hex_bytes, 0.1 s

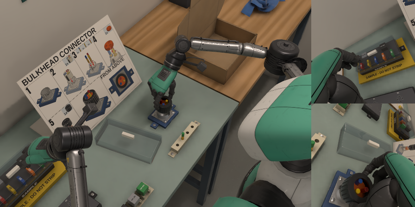R 31 998 847, 0 100 -1, -67 -1 -74, 36, tips 16 11 124, 15 80 125, 7 45 62, -10 43 56, -22 42 50. L -260 827 490, 0 100 -1, 92 0 -39, 96, tips 15 12 123, 21 -106 124, 4 -106 125, -13 -107 122, -28 -104 102. Camera 1079, 0 77 64, 100 0 0

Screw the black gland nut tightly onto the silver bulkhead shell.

802805813800800800C95800800800800800800800800800800800800800800800800800800800800800000800800800800800800800800800800800800800800800
